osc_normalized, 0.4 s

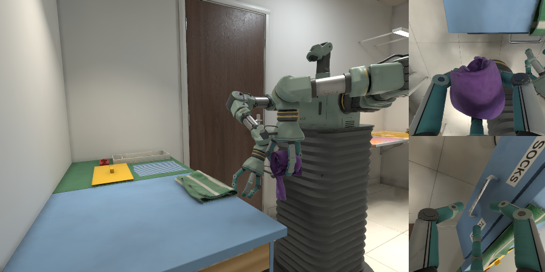R 533 28 775, 48 -1 -88, 88 -5 48, 56, tips 0 -36 146, 31 18 147, -31 18 147. L 533 247 925, 0 0 -100, 49 -87 0, 31, tips 0 28 146, 18 -11 147, -18 -11 147. Base. Camera 1032 701 1104, -43 -89 -11, -90 44 -2

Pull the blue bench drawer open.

[0.030, 0.005, -0.050, -0.022, -0.015, 0.032, 0.21, 0.000, 0.000, 0.000, 0.000, 0.000, 0.000, 0.000, 0.000, 0.000, 0.000, 0.000, 0.000, 0.000, 0.000, 0.000, 0.57, 0.000, 0.000, 0.000, 0.000, 0.000, 0.000, 0.000, 0.000, 0.000, 0.000, 0.000, 0.000]
